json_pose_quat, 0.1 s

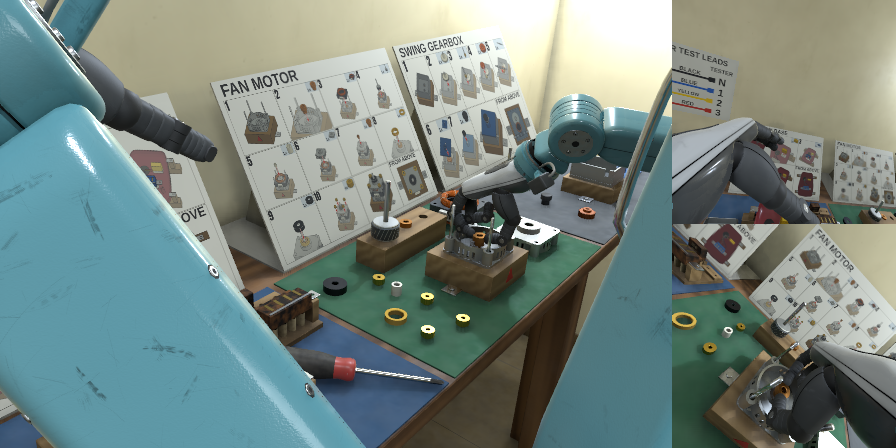R 428 -230 55, 0 -1 -100, 100 5 0, 7, tips 18 31 106, 18 62 108, 6 45 63. L 357 351 373, 32 -80 -50, -95 -30 -13, 96, tips 15 12 123, 21 -106 124, 4 -106 125. Base. Camera 6 528 484, 62 -65 -43, -72 -69 2
{"right": {"position": [0.428, -0.230, 0.055], "rotation": [0.003, 0.691, 0.723, -0.002], "gripper": 0.007, "thumb": [0.018, 0.031, 0.106], "index": [0.018, 0.062, 0.108], "middle": [0.006, 0.045, 0.063]}, "left": {"position": [0.357, 0.351, 0.373], "rotation": [0.249, 0.680, -0.537, 0.433], "gripper": 0.096, "thumb": [0.015, 0.012, 0.123], "index": [0.021, -0.106, 0.124], "middle": [0.004, -0.106, 0.125]}, "base": [0.000, 0.000, 0.000]}

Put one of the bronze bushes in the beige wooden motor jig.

{"right": {"gripper": 0.011, "thumb": [0.018, 0.028, 0.107], "index": [0.018, 0.065, 0.108]}, "left": {"position": [0.357, 0.351, 0.372]}}
